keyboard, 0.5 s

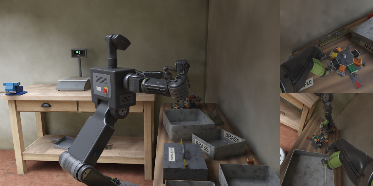R 262 348 1573, -1 100 -1, 31 1 95, 13, tips 15 27 124, 15 67 126, 7 43 74, -10 40 66, -21 39 60. L 303 456 1818, -3 96 -26, -99 0 10, 15, tips 16 -25 124, 15 -67 125, 7 -45 63, -10 -43 56, -22 -42 50. Base. Camera 562, 0 21 98, 100 2 0

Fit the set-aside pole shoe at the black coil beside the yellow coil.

R> x1 L> a1 f4 s7 i13 l1 x15
